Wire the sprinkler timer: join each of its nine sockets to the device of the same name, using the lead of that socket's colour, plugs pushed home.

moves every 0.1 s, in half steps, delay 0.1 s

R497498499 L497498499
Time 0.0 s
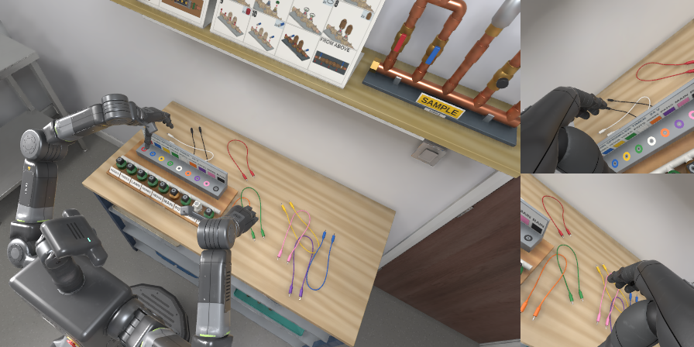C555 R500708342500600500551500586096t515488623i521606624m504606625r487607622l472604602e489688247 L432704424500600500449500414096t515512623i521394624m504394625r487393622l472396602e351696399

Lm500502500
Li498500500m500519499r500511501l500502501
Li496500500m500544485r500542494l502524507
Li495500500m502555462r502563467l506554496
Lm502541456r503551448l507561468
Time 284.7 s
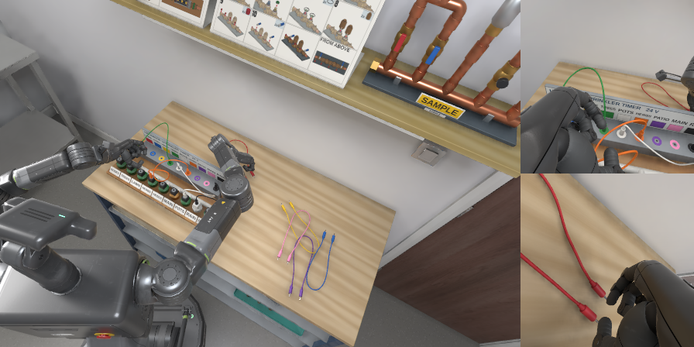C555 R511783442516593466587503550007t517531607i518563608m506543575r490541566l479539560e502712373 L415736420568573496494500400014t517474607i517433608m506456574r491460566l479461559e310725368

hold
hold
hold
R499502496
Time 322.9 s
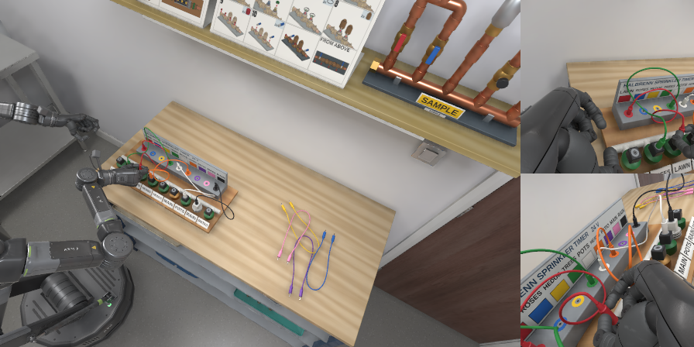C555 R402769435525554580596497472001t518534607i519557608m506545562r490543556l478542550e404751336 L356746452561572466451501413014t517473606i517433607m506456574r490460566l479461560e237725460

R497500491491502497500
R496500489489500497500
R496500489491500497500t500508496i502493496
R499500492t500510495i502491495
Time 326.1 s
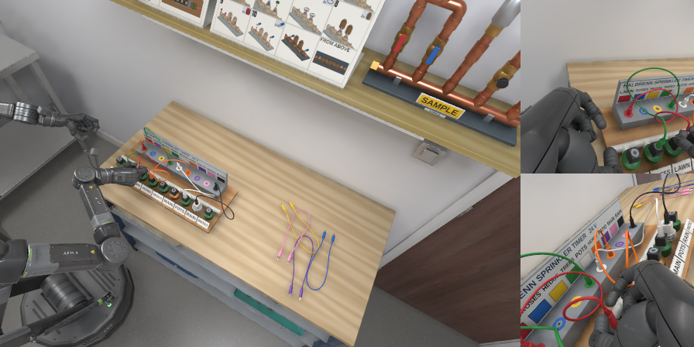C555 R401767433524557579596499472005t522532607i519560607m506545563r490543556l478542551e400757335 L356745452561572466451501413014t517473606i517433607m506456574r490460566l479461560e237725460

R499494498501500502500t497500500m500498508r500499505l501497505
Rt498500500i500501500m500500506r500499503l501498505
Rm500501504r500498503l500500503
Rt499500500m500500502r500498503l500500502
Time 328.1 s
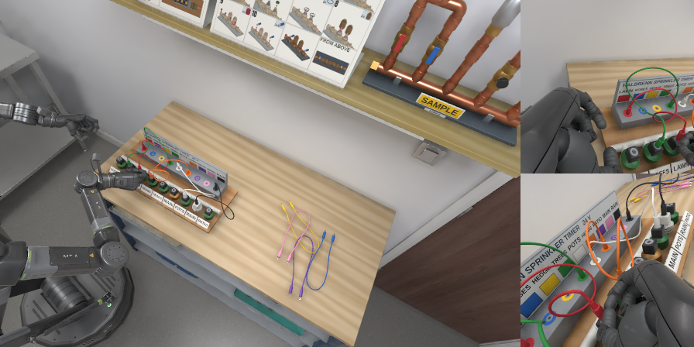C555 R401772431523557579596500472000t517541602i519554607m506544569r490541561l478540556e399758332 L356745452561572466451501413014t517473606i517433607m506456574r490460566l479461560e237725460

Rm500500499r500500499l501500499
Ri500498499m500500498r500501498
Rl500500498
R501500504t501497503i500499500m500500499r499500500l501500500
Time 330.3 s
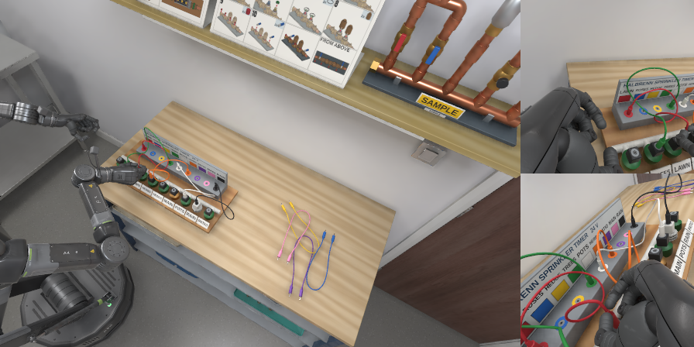C555 R400766434523558578596500472000t517537606i518557608m507543574r490540566l479539560e399756336 L356746452561572466451501413014t517473606i517433607m506456574r490460566l479461560e237725460

R501510496t501502499i501496498l500500499
R500516494t501507496i502491495m500500497r500500498l500500498
R502518493t501509495i502490494l501500497
R502524493t500508496i501491496r500500497l501500497
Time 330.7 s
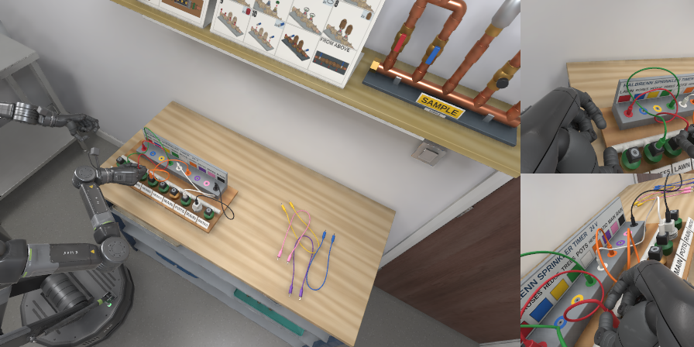C555 R401767434523557579596500472000t519537606i519555607m506543573r490541565l479539558e400756335 L356746452561572466451501413014t517473606i517433607m506456574r490460566l479461560e237726460

R502532493m500500497r500500497
R501538496i501492497m500500497r500500497l500500498
R501534496t499508496m500500497r500500497l500500498
R499534496m500500497r500500497l500500498
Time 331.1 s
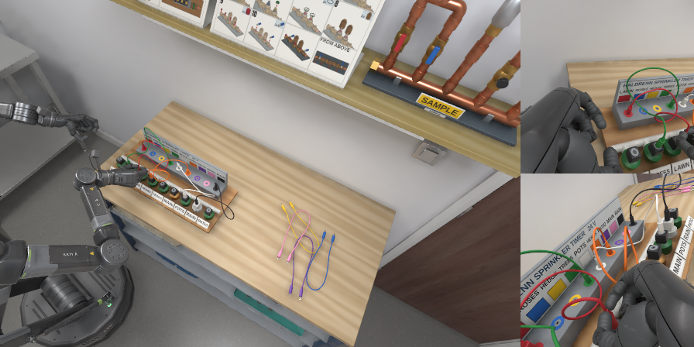C555 R401769433524556580596499472000t520536605i519554606m506543568r490540561l479539555e400757334 L355745452561572466451501413014t517473606i517433607m506456574r490460566l479461560e237725460

Rt499509496m500500497l500501498
Rt499510496i502491497m500500497r500501498l500501498
Rt499511495m500501498
Rm500501498r499501498l500501499
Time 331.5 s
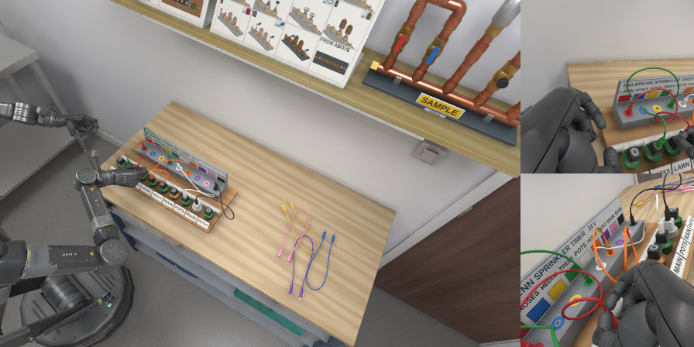C555 R401769433524556580596499472000t521536605i520554606m506543565r491540558l479540553e399757334 L355745452561572466451501413014t517473606i517433607m506456574r490460566l479461560e237726460

Rm500501499r499501499l500501499
Rt496509496i497493497e509488501
Re524468509
Rt496508496r500502499e532454513
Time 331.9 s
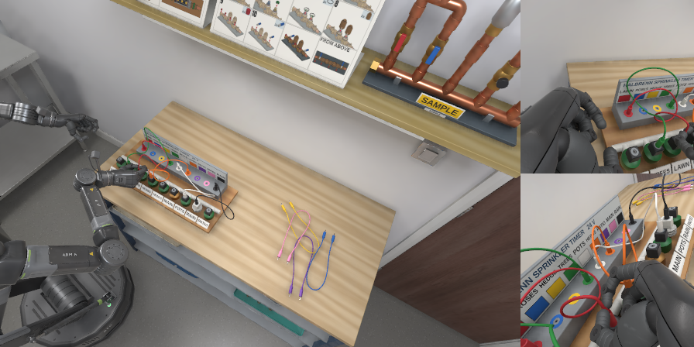C555 R401769433523556580596500472000t523537605i523554606m506545563r490542557l478541551e400757334 L355745452561572466451501413014t517473606i517433607m506456574r490460566l479461560e237725460

Re530452515
R501530496e527450517
Re525450519
Rt498509496i500491496e518456517
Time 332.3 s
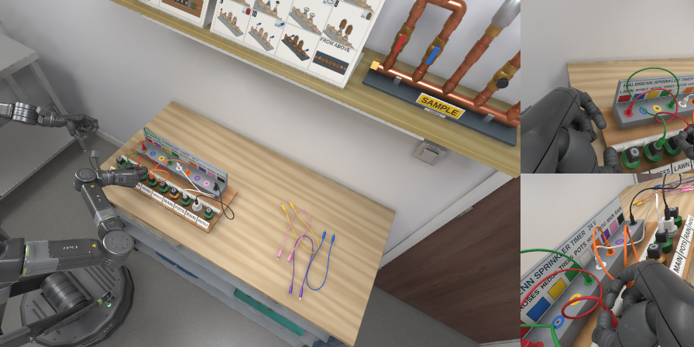C555 R401769433524556580596499472000t521537605i521555606m506545563r490543556l478541551e407746337 L355745452561572466451501413014t517473606i517433607m506456574r490460566l479461560e237725460

hold
Rt497510496i498490497
Ri496492497
hold
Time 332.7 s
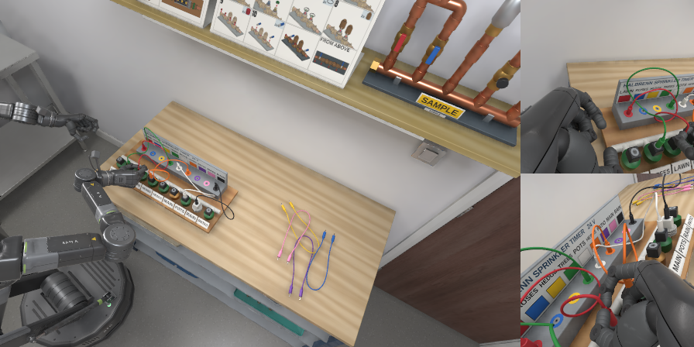C555 R401770433523556579596500472000t524538604i526553606m506545563r490543556l478541551e410739339 L355745452561572466451501413014t517473606i517433607m506456574r490460566l479461560e237725460

Rt496508497
Rt498507496
Rt499507497i501492497 Lt500499500i500501500
R499534490t499504498i501496498m500500501r500499501l500500501 L512496498501502502500t500498500
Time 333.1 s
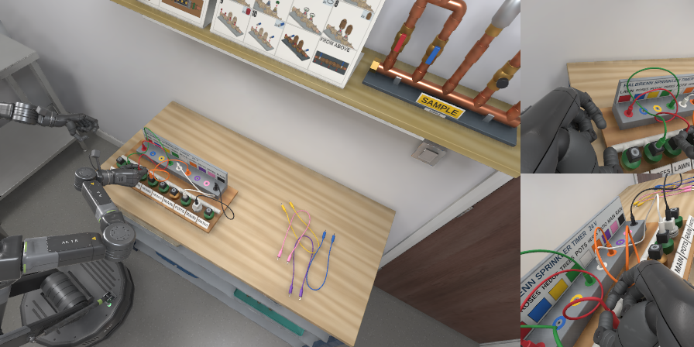C555 R401769434524556580596499472000t519537604i519554606m506545563r490543556l478541551e410739340 L355745452561572466451501413014t517473606i517433607m506456574r490460566l479461560e237725460

R498536488t498497503i499504501m500500504r500498504l501499503 L522490497t501490497i502510496m500500499r500500498l500500499
R499534485t498491502i498512502m500500508r500499506l501498507e495518491 L542480494500502500500t500497500i500503500m500500501r500499500l501500500
R498532482t498489503i498513502m500501507r500498508l500499504e494518489 L558472491500504500500t501493497i501507497m500500499r500500499l501500499
R496524476t498490502i497515505m500500506l500499502 L575464490501506502500t500505502i499498502m500500501r500500501l500500501
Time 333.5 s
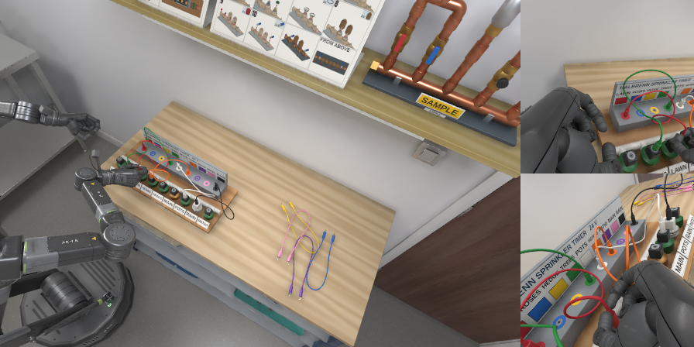C555 R401769434524556580596499472001t519534606i520556604m506544567r490542560l479540554e410739339 L359744452561572466450501413004t518467605i518439606m506456573r490460565l479461559e242725461

R499490479t499496501i498507502m500499504l500500502 L587456488501506502500t501500500i500503500l500501500
R495470472t500499500i499503501r500500502 L589454488501506502500t499503502i499497502l500500501
R491458467t500501499 L589452488501506502500t500501501
R489442468i500498499l500500502 L580456488501506502500
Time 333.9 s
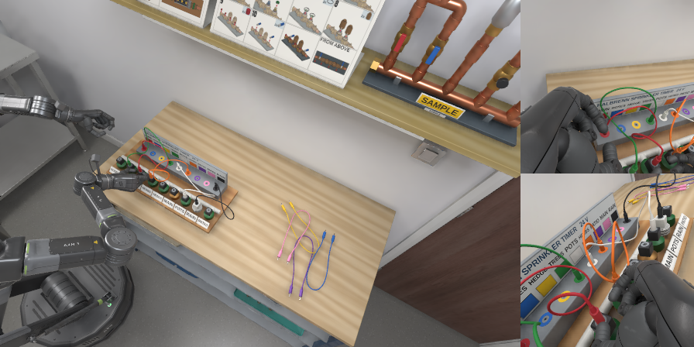C555 R401771429523558578596500472016t517525607i517569608m506544574r490540565l478539558e410740336 L376736450558573463446500416005t518468606i518439607m507456574r490460566l479461560e260723462

R492430471499502498500e516470497 L568462490
R501426477495502497500l501500501e518462503 L550472492500502500500
R513430483489502497500i500499500e516460503 L534480493
R527446487482504496500e514462504 L516490497
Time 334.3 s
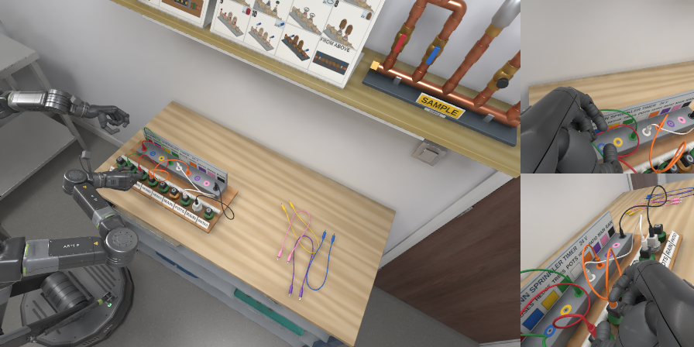C555 R400757423524558578596499471014t517526606i517568607m506544574r490540566l478539560e414735335 L391728447556573461443499418008t518470606i518437607m507456574r490460566l479461560e276718460

R538460487474506492500
R548476486470508491500
R554484486466508492500
R556490486465508495500
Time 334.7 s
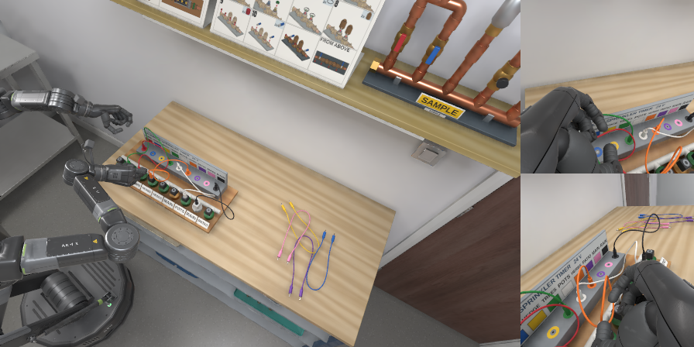C555 R408749419530570566594489469014t517526606i517567608m506544574r490540566l479539560e416727335 L393727447556573461443499418008t518470606i518437607m507456574r490460566l479461560e278717460

R556490486465506497500e508464499 L499498498500502500500
R556488486464506499500
R558488485464506499500 L497498499
R556490486465506501500
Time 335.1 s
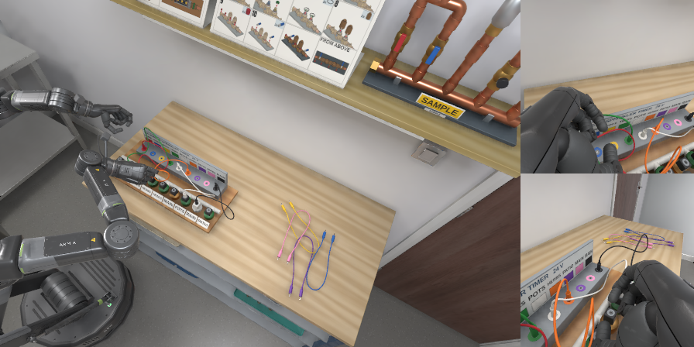C555 R420748416534583544593479468014t517526606i517567608m506544574r490540566l479539560e418720335 L393727447555573460443499418008t518470606i518437607m507456574r490460566l479461560e278717460

R558488485465506503500
R556488486466504507500
R558488485466504507500
R556488486469504508500e502470506
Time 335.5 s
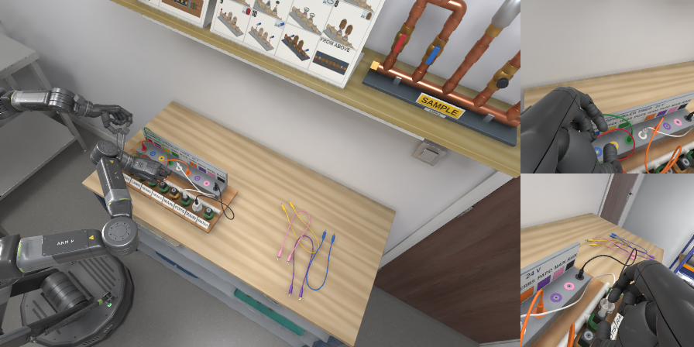C555 R432746412532592521592474471014t517526606i517567608m506544574r490540566l479539560e419715335 L393727447555573460443499418008t518470606i518437607m507456574r490460566l479461560e278717460

R554490486470504510500
R557488488470502512500
R554490486470502512500
R553490487473502513500
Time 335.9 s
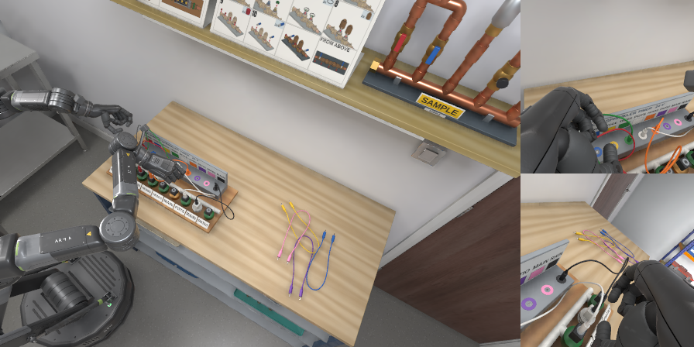C555 R444745408525597499593475474014t517526606i517567608m506544574r490540566l479539560e419710337 L393727447555573460443499418008t518470606i518437607m507456574r490460566l479461560e278717460

R543490490478500511500
R533492491484500509500
R521494493489500506500 L497498499
R509496495
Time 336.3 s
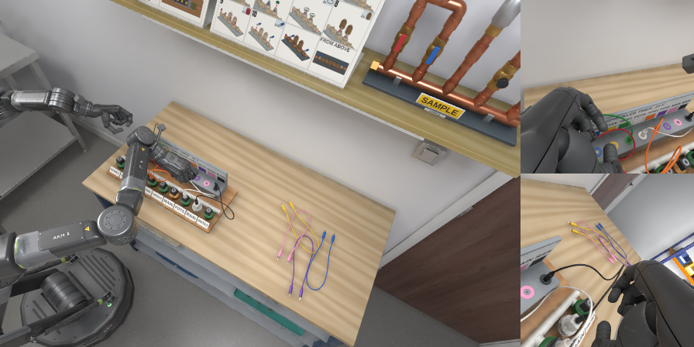C555 R454743405516597482595480478014t517526606i517567608m506544574r490540566l479539560e418706340 L393727447555573461443499418008t518470606i518437607m507456574r490460566l479461560e278717460

R501496497
hold
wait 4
R496498499 L496496501
hold
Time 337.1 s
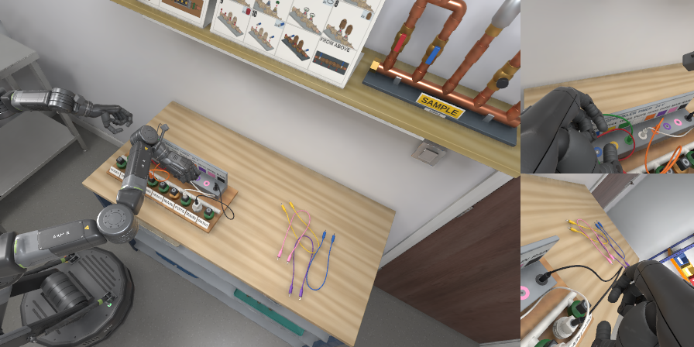C555 R455743405515597480596480478014t517526606i517567608m506544574r490540566l479539560e418706341 L393727447555573460443499418008t518470606i518437607m507456574r490460566l479461560e278717460

hold
hold
B500499500
B501494500
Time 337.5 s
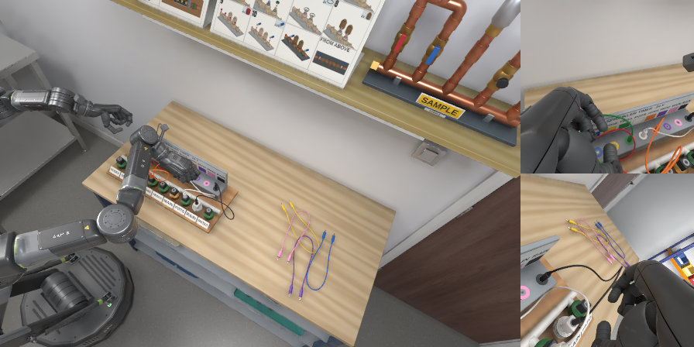C555 R455743405515597480596480478014t517526606i517567608m506544574r490540566l479539560e418706341 L393727447555573460443499418008t518470606i518437607m507456574r490460566l479461560e278717460

B502486500
B504478500
L506500494 B505470500
B507463500
